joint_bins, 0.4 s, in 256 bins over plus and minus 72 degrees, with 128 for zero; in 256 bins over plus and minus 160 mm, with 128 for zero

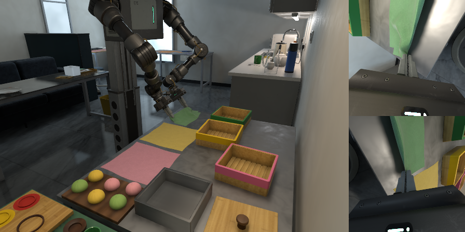R joints 56 3 -142 93 -13 -73 58, 376 -60 33, 61 11 -78, 77 14 63, 2. L joints 46 16 -137 99 19 -86 34, 339 143 33, 61 11 -79, -77 -15 -62, 2. Torso joints 945. Base. Camera 1158 -1051 548, -56 74 -38, 80 61 -1

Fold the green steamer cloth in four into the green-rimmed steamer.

127 126 125 127 131 126 129 0 129 124 122 126 130 125 132 10 128 128 128 128
